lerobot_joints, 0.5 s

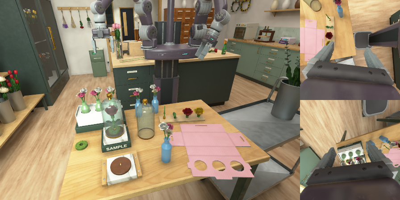R joints 54 13 10 107 0 50 -54, 270 -479 376, 0 0 -100, 0 100 0, 94. L joints 0 13 9 124 38 44 48, 356 91 342, -6 -43 -90, -98 20 -3, 94. Torso joints 886. Base. Camera 1257 -306 535, -88 9 -46, 11 99 -2
{"right_j1.pos": 54.1, "right_j2.pos": 12.7, "right_j3.pos": 10.0, "right_j4.pos": 107.4, "right_j5.pos": 0.0, "right_j6.pos": 49.9, "right_j7.pos": -54.1, "right_grip.pos": 100, "left_j1.pos": -0.1, "left_j2.pos": 13.1, "left_j3.pos": 8.9, "left_j4.pos": 124.1, "left_j5.pos": 38.2, "left_j6.pos": 44.3, "left_j7.pos": 48.0, "left_grip.pos": 100, "t1.pos": 886.3, "forward.pos": 0.0, "left.pos": 0.0, "turn_left.pos": 0.0}

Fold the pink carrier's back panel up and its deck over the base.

{"right_j1.pos": 54.4, "right_j2.pos": 14.0, "right_j3.pos": 9.9, "right_j4.pos": 106.1, "right_j5.pos": 0.1, "right_j6.pos": 50.3, "right_j7.pos": -54.4, "right_grip.pos": 100, "left_j1.pos": -1.2, "left_j2.pos": 13.5, "left_j3.pos": 8.7, "left_j4.pos": 123.6, "left_j5.pos": 37.9, "left_j6.pos": 44.2, "left_j7.pos": 49.5, "left_grip.pos": 100, "t1.pos": 886.3, "forward.pos": 14.4, "left.pos": -25.7, "turn_left.pos": -0.9}
